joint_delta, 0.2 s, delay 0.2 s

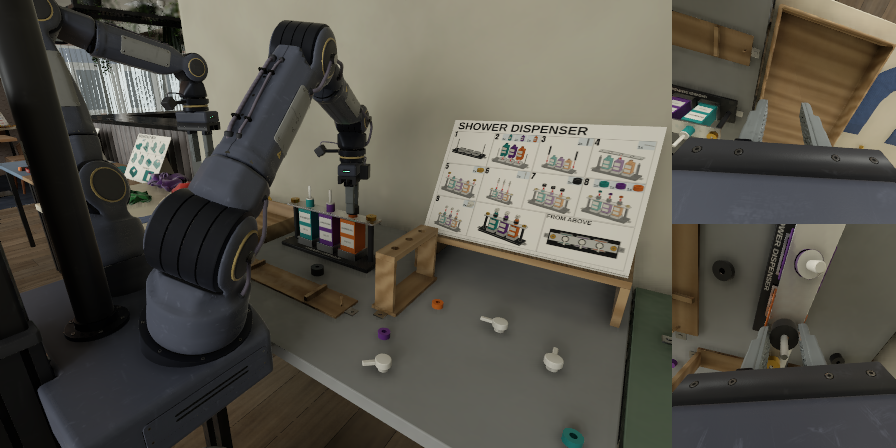R joints -26 53 -13 67 -9 67 88, 574 -56 154, 0 0 -100, 92 39 0, 33. L joints 20 1 19 104 -21 75 15, 373 299 280, 0 0 -100, -19 98 0, 38. Torso joints 516. Base. Camera -163 -608 444, 72 60 -35, 63 -77 -2

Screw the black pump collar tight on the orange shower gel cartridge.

R500500497502502499508513 B500500500
